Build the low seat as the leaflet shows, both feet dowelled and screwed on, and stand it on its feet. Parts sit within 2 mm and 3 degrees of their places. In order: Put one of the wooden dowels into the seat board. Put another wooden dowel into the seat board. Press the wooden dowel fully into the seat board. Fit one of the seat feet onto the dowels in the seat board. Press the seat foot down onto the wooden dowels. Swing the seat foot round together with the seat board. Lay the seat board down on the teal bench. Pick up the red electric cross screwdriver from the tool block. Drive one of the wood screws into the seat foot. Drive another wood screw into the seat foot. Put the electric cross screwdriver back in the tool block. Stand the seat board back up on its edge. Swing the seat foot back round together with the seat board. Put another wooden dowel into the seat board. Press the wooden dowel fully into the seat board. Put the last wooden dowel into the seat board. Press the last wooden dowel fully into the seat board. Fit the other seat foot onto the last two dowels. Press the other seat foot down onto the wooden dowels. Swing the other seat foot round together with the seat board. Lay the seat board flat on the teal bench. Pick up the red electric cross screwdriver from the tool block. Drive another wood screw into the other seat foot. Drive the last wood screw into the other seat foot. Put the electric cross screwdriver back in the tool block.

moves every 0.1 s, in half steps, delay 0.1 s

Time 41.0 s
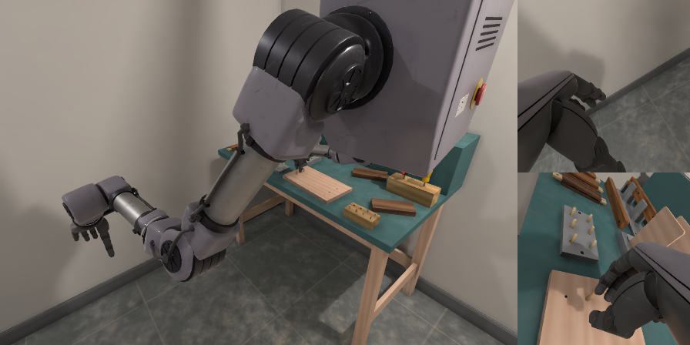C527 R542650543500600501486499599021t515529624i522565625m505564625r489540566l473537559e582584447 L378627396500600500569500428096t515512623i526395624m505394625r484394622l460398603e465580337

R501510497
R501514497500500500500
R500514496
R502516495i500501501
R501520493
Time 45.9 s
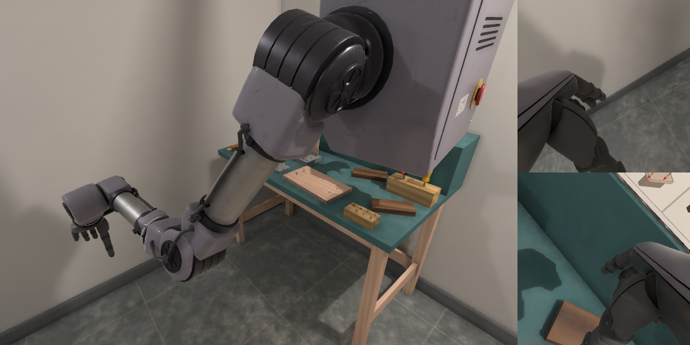C527 R620629549500600500553500585070t514489623i526604625m505544577r489540566l473537559e639564453 L378627396500600500569500428096t515512623i526395624m505394625r484394622l460398603e465580337

hold
hold
R503544501t501508502i500495501
R503586501i499493501
R497614497
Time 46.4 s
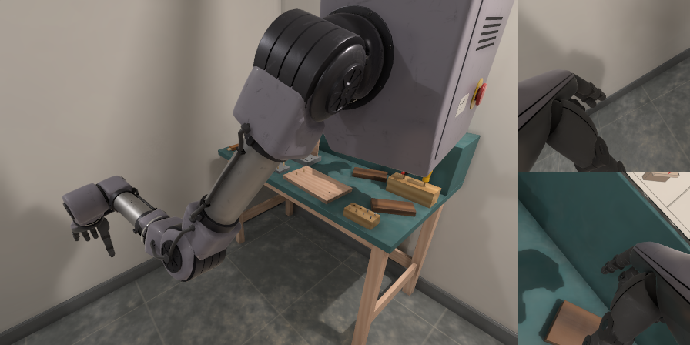C527 R621631549500600500553499585070t515489623i526603625m505544574r489540566l473537559e637565453 L379627396500600500569500428096t515512623i526395624m505394625r484394622l460398603e464580337

R497604497t500507501i500494501
R497568499t500521502i498481502m500500497r500500498l500501498
R500526500t499500500i500499500m500499500r500500501l500500501
Rt500509501i499490501m500500499r500500499l500500499
Rt500489498i501510498m500500502r500500501l500500501
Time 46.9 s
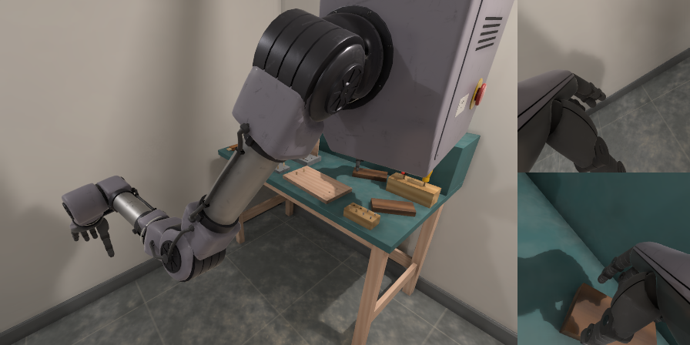C527 R620651549500600500553500585047t515504626i524589627m505543573r489540565l473538559e622575452 L378627396500600500569500428096t515512623i526395624m505394625r484394622l460398603e465580337

R499504498
R498516496t500495499i501505499m500500501
R500530496t500497499i500503499
R502534495
R501530497502502499500
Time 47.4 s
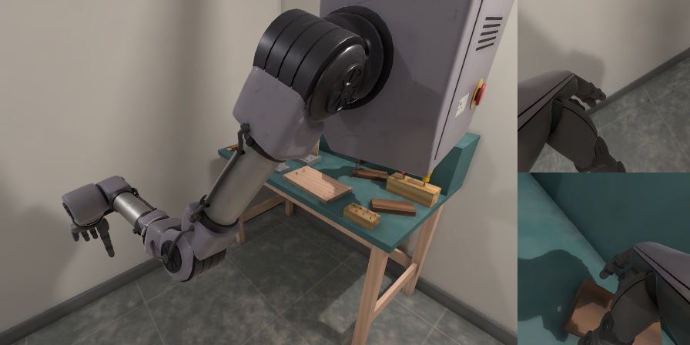C527 R620655548500600500553500585056t515498625i525594626m505544574r489540566l473538559e620576452 L378627396500600500569500428096t515512623i526395624m505394625r484394622l460398603e465580337

R502524499
R500522500
R499514498500500500500
hold
R502500499
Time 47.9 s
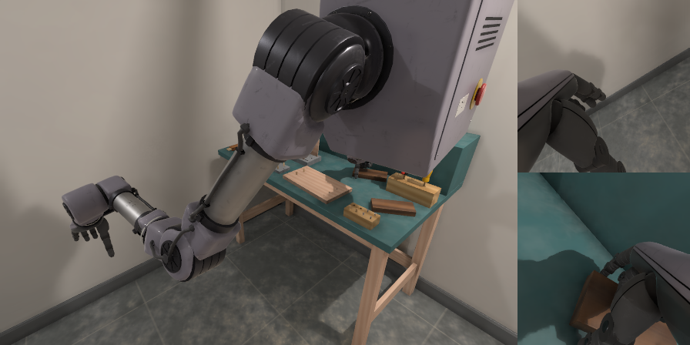C527 R620660548500600501554499584058t515497624i525596625m505544574r489540566l473538559e615577453 L378627396500600500569500428096t515512623i526395624m505394625r484394622l460398603e465580337

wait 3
Rt500504500i499495500
Rt500506500i499494500
Rt500506500i499494500
Rt500506500i499494500
Rt500506500i499494500
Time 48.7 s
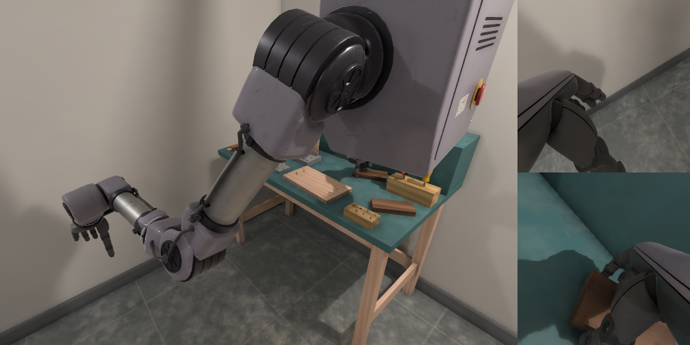C527 R620660548500600501554499584049t515503624i524589625m505544574r489540566l473538559e615577453 L378627396500600500569500428096t515512623i526395624m505394625r484394622l460398603e465580337

Rt500506500i499494500
Rt500502500i500498500
Rt500506500i499494500m500500499r500500499l500500499
Rt500509500i499490500m500500497r500500497l500500497
hold
Rt501510500m500500497r500500497
Rm500500497r500500497l500500498
Rm500500497l500500498
